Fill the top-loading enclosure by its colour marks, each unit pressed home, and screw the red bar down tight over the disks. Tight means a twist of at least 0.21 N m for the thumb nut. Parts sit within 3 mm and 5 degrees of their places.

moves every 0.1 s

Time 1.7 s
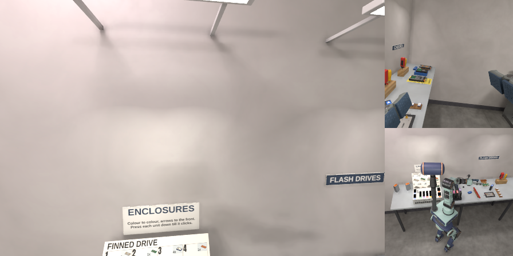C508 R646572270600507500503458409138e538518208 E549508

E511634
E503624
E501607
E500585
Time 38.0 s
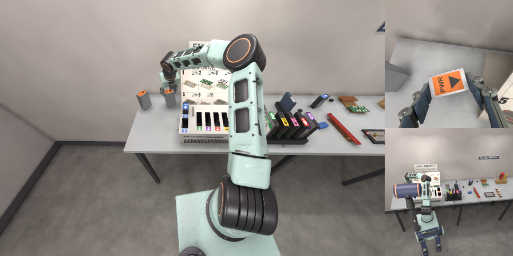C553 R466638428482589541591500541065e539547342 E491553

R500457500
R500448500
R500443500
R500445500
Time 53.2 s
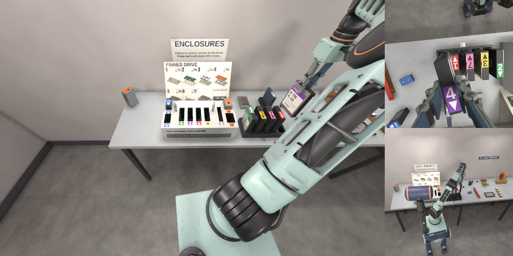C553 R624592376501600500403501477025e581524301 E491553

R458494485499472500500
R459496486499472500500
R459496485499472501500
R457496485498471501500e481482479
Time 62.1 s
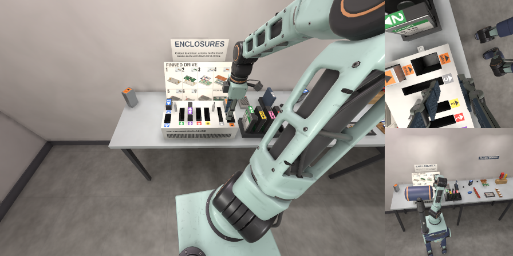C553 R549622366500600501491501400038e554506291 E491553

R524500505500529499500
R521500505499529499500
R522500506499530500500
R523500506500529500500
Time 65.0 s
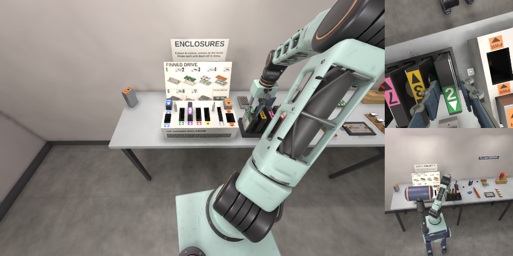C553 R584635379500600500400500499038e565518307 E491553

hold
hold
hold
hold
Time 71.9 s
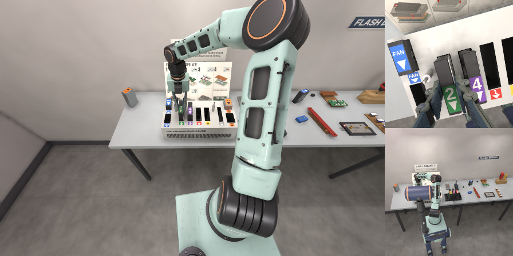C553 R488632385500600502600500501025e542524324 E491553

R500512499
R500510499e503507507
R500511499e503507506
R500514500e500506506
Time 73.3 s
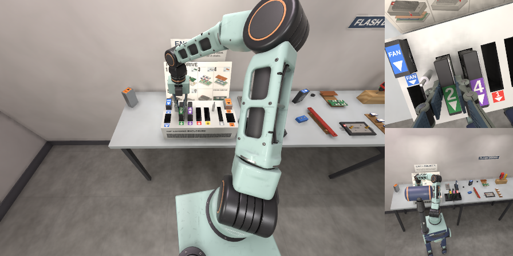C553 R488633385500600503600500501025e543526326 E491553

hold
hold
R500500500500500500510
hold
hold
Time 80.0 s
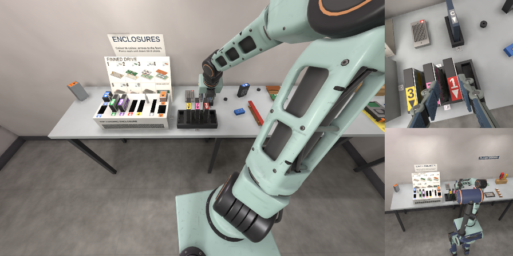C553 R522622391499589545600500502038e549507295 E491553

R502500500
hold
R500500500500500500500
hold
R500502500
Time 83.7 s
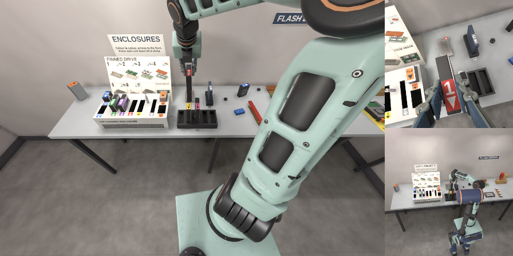C553 R496585395501589546600499500025e541503288 E491553

R448500502
R448499502502500501500
R448499502
R449499501502499501500
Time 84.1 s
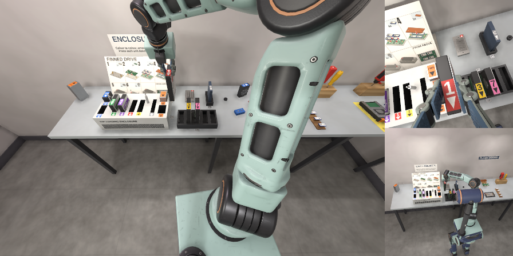C553 R473586395501588548600499500025e535507300 E491553

R448498501
R449498501e478516527
R449499502502500501500e475517526
R449500502
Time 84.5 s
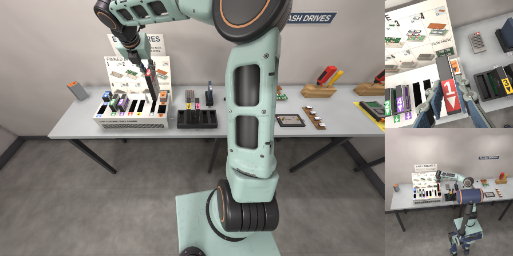C553 R450586396500587550600500500025e525514312 E491553

R448499501502499501500
R449499501502499501500
R449500501
R451508501503500501500
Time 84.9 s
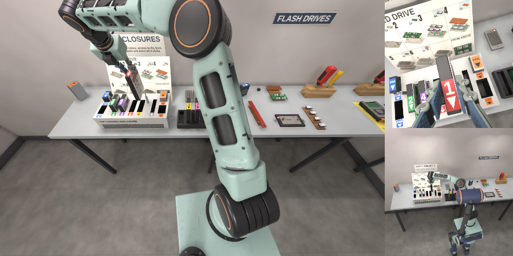C553 R428587397500586551600500500025e508524319 E491553

R454516501
R466526501
R479532501
R490528501
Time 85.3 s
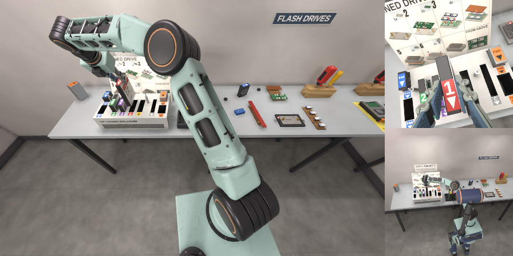C553 R414600398500585552600500500025e494534322 E491553

R497519500
R500507499
hold
hold
hold
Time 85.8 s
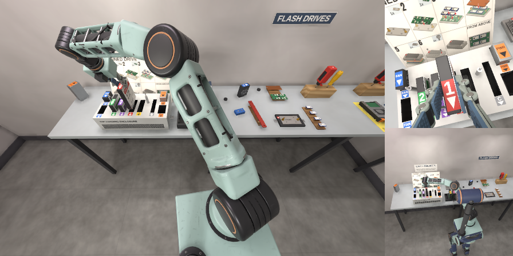C553 R414604398499585552600501500025e493536323 E491553

hold
R501497499501500500500
hold
hold
hold
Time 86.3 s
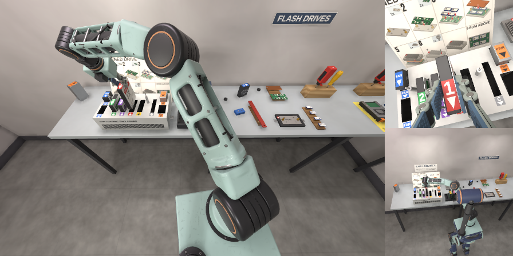C553 R414604398500585552600500500025e493535323 E491553

R501503499
R501507499
R501508498e502503504
R500506496e502502503
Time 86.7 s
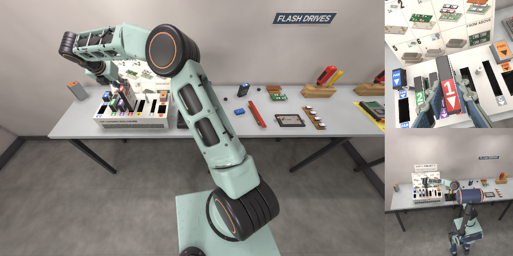C553 R414608397500585552600500500025e494536324 E491553

R500506495
R500505496
R500506500498499500500
R501508504497499500500
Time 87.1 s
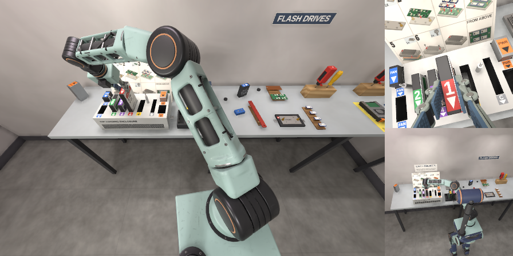C553 R414611397499586551600500501025e494537325 E491553

R501512506495500500500
R500515507495500500500
R499518505497500500500
R500520502
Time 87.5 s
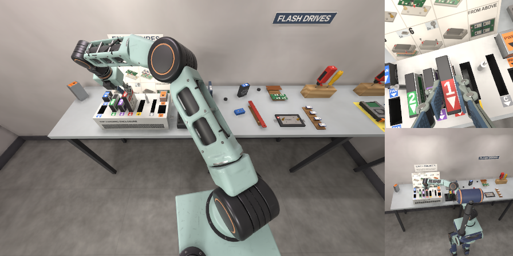C553 R414619399499589545600500501025e492543329 E491553

R501522500
R500523500
R500521500
R500518499
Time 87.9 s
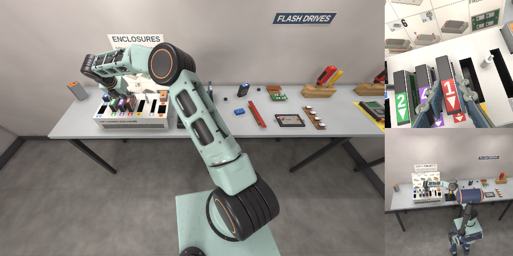C553 R414630400499589545600500501025e491546330 E491553

R500513499500500500500
R501509499
R501509499
R500513499
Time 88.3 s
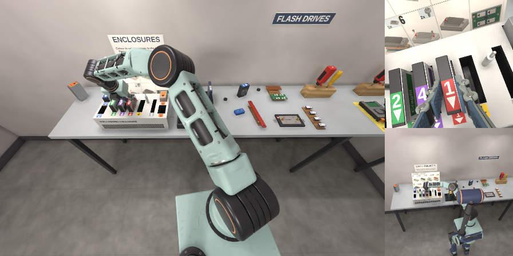C552 R413633400499589546600501501025e490548332 E491553

R500517500
R500520500
R500520500
R500518500
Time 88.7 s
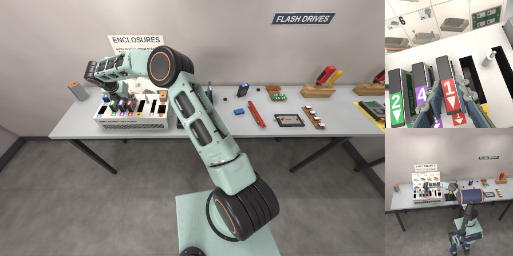C552 R413633401499588547600501501025e489548332 E491553

R500509500
R500500500
R500498499
hold
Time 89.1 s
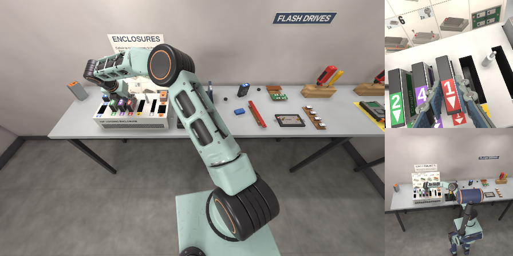C553 R414633400499589546600500500025e491547330 E491553

hold
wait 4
R500500500498500500510
hold
hold
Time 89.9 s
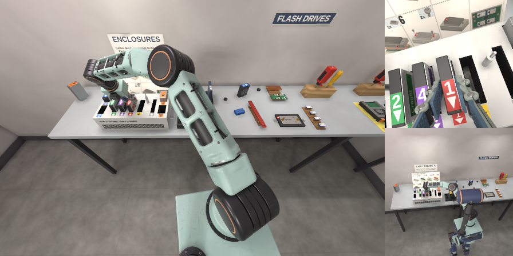C553 R414633400499589546600501501031e490548331 E491553

hold
R500495500
R500485500e504497500
R502474500
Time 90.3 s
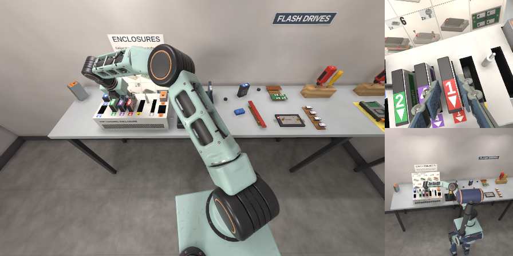C553 R414630400499589545600500500035e491547331 E491553

R505465502
R515466505501500500500
R530475510
R542486515502500500500
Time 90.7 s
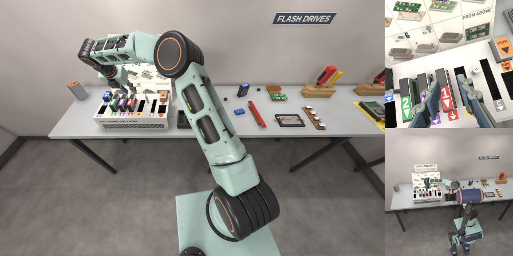C553 R421616402499589546600500500035e498539329 E491553

R546498516
R548504516502500500500e536486502
R549505517
R548505517502500500503
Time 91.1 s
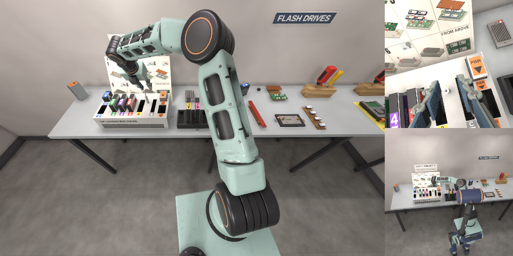C553 R442616409499587549600501501035e514532329 E491553

R547505516
R548505516501500499500
R548505517502500499500
R548505517502500500500
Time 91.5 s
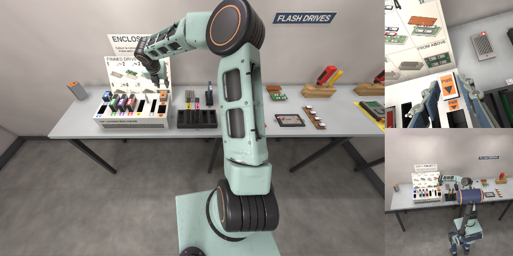C553 R463618417499586552600500501038e526527328 E491553

R547505516502499500500e529496498
R547505516
R549505517502500500500
R548504517502500500500
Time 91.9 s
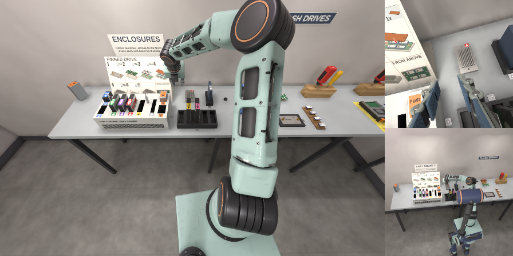C553 R484621424499584554600500502038e538526326 E491553

R548504516502500500500
R548505517502500500500
R549505517502500500500
R547505517502500500500
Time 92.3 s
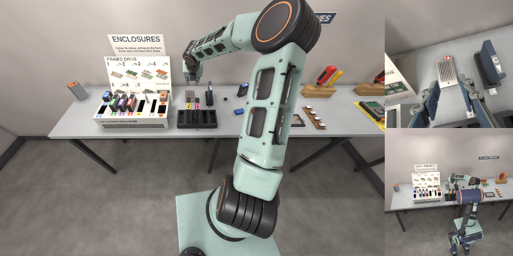C553 R506623432498583556600500502038e549526325 E491553

R547505517502500500500e525508500
R546508516502500500500e525510501
R544511515503500500500e522511502
R533512512e516510503
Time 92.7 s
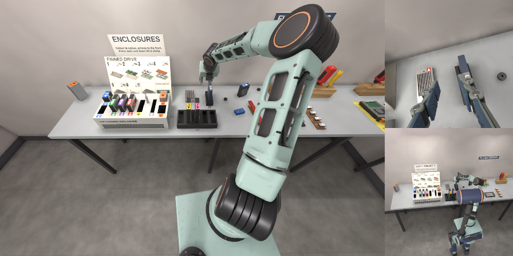C553 R526626439498581559600501502038e559531326 E491553

R520513507e509508504
R510511503e503506504
R503505501e500502502
Re499500501
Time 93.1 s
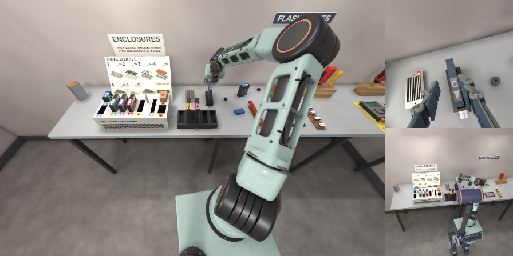C553 R532630441498580560600500502038e562533327 E491553

hold
hold
R504509502500501499500
R507518504500502500500
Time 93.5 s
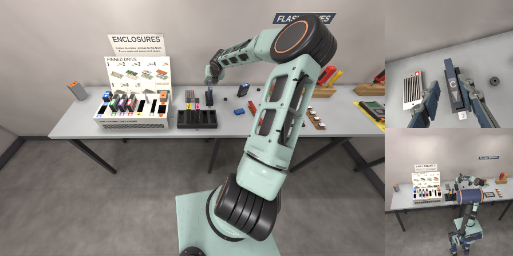C553 R533633442499580560600500501038e562534328 E491553

R505522505500502500500
R503519505
R500517505
R501515504
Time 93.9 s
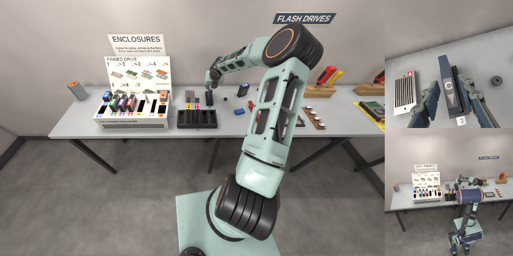C553 R534641444500580560600500500038e560538332 E491553

R500508502
hold
R500500500
R500500500500500500462
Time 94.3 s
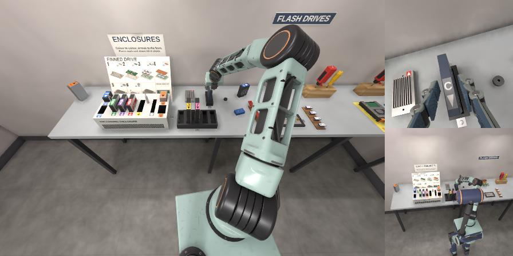C553 R534643444500580560600500500038e559539333 E491553

hold
hold
hold
hold
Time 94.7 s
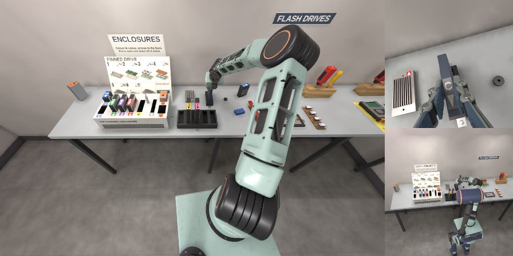C553 R534643444500580560600500500017e560539333 E491553

hold
hold
hold
R500490500
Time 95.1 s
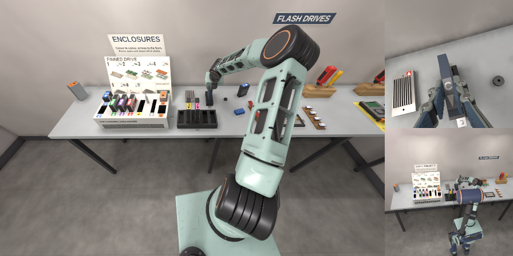C553 R534643444500580560600500500017e560539333 E491553

R500480500
R497472500
R492471500
R476472500500500500500
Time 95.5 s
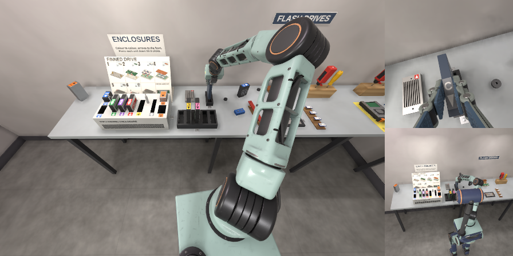C553 R532631444500580559600500500017e560535330 E491553

R461477498e484493500
R452478498500500500500
R452479497499500500500
R452479495
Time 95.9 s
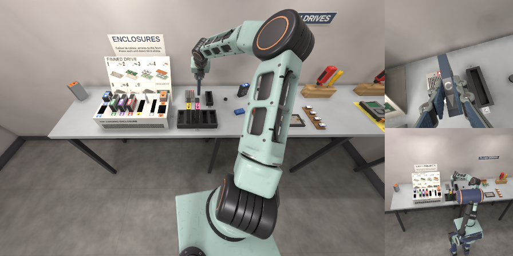C553 R511622443500581558600500500017e551533330 E491553

R452480493
R453480489500500501500
R454480485
R457480481499499500500
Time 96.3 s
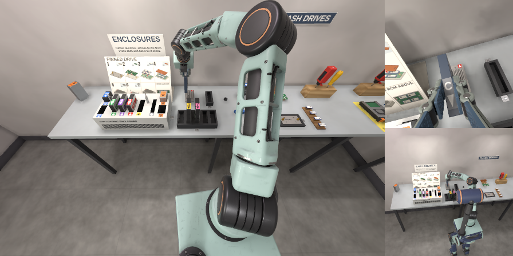C553 R491613437500582558600500500017e541529329 E491553

R457481477
R458482474e483491492
R459483471
R463483469499500500500
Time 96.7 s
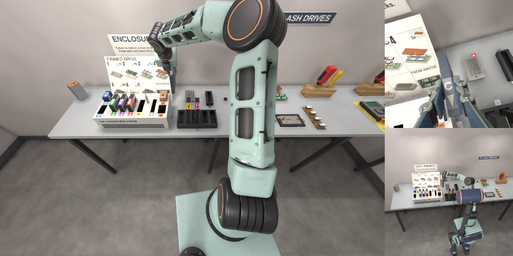C553 R472605425500582557600500501017e533525326 E491553

R464484468
R464484467
R463486466
R463490466499500501500
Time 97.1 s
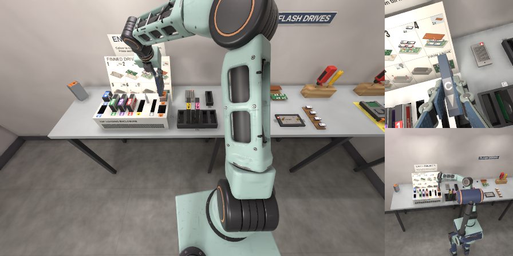C553 R456599410500583556600500500017e525520320 E491553

R464499466
R472515473499500500500
R480529481e487507507
R490529491
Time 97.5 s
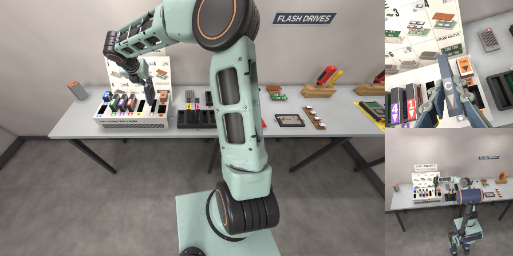C553 R445608400500583555600500500017e518521319 E491553

R497521496
R500510498
hold
hold
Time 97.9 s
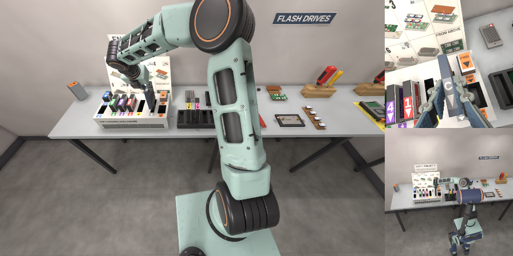C553 R445612399499584555600501500017e517522321 E491553

hold
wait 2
R500504500
R500509501
R501510502
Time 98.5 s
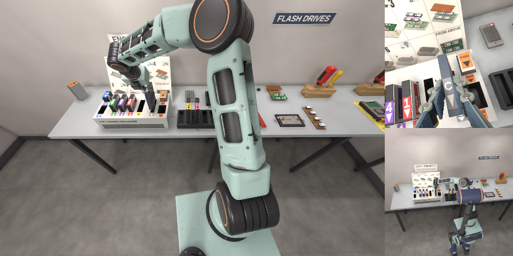C553 R444613400499584555600501500017e516523321 E491553

R501509503
R500508503
R500508503
R500508500501500500500
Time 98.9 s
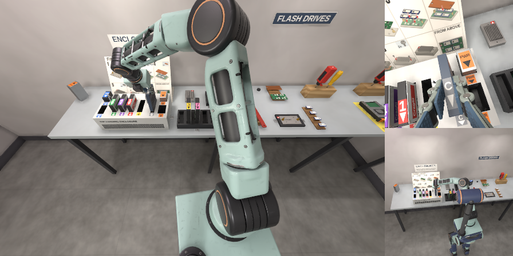C553 R445618401499584555600501500017e515525323 E491553

R500510497502500500500
R500513496504500500500
R500516496504500500500
R500520496
